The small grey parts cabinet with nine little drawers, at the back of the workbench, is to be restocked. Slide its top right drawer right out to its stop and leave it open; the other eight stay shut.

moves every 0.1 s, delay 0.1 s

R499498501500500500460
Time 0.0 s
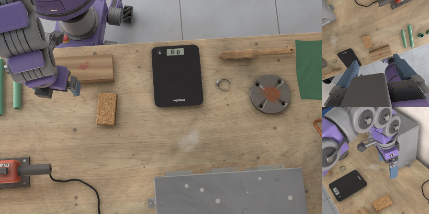C579 R436760314500600501401500513094e421688369

R500501501499499501460
R503505500497497503460
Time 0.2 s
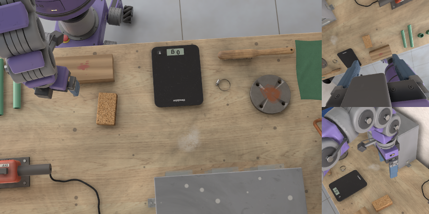C579 R436760314499600500401499512080e421689370

R507509498494493506460
R511514495490489510460
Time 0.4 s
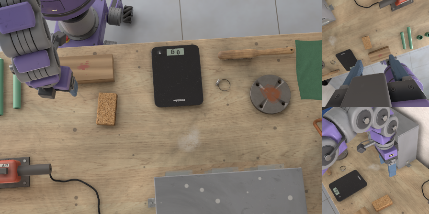C579 R437762313496600498400496509066e422689370

R515519493488487513466
R519522491486485514500
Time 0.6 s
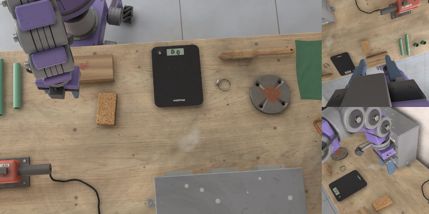C579 R441767311486598486401486498044e432691375

R522522489485483515500
R524521488485483516500
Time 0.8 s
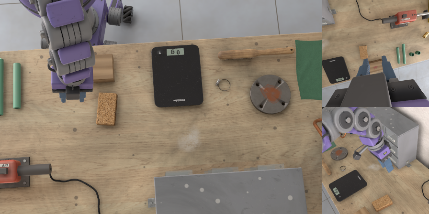C579 R446772309477594474404474488028e441694379

R525519487484483515500
R527518487484483515500
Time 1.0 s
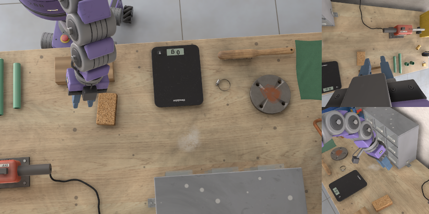C579 R450776306472589464409464482028e446697381

R528516488484483516500
R530516488485483516500
